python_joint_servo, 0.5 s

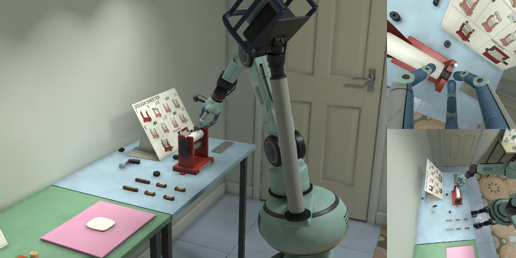R joints 51 14 105 44 40 16, 394 -367 180, 47 -7 -88, -11 -99 2, 29, tips 0 -44 149, 10 7 146, -11 7 146. Torso joints 191. Base. Camera -243 1690 835, 30 -91 -30, -95 -31 -1
arm.servo_j([0.898, 0.238, 1.840, 0.762, 0.696, 0.279])
arm.gripper.move(0.029)
arm.move_thumb(0.000, -0.044, 0.149)
arm.move_index(0.010, 0.007, 0.146)
arm.move_middle(-0.011, 0.007, 0.146)
torso.move(0.191)
base.move(0.000, 0.000, 0.000)

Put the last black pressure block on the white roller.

arm.servo_j([0.862, 0.178, 1.761, 0.611, 0.746, 0.512])
arm.gripper.move(0.028)
arm.move_thumb(0.000, -0.042, 0.149)
arm.move_index(0.010, 0.006, 0.147)
arm.move_middle(-0.011, 0.006, 0.147)
